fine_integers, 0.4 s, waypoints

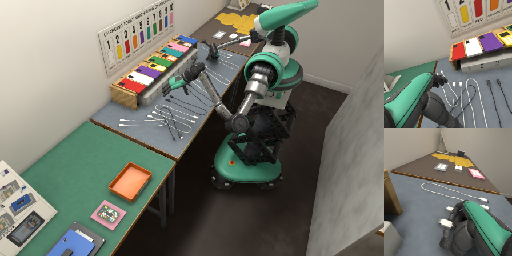R 566 -335 -4, 42 -12 -90, -19 -98 5, 9, tips 18 31 105, 18 65 107, 6 44 75, -10 40 66, -21 39 60. L 436 428 203, 7 -16 -98, -91 -42 0, 96, tips 15 12 123, 21 -106 124, 4 -106 125, -13 -107 122, -28 -104 102. Base. Camera -85 1346 1014, 28 -64 -72, -88 -46 6
56634,-33546,-409,29679,-2670,6698,865,1825,3085,10499,1787,6550,10733,610,4351,7459,-989,4036,6596,-2143,3901,5977,43552,42828,20296,25619,-16296,2267,9600,1511,1200,12309,2108,-10567,12423,402,-10621,12530,-1250,-10690,12154,-2811,-10439,10221,0,0,0

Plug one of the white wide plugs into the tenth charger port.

56688,-32970,-889,30152,-2882,6787,1484,1598,2465,10780,1691,6602,10815,604,4426,7419,-1071,3997,6628,-2119,3902,5990,43586,42835,20277,25617,-16294,2262,9600,1511,1200,12309,2108,-10567,12423,402,-10621,12530,-1250,-10690,12154,-2811,-10439,10221,2,4,0
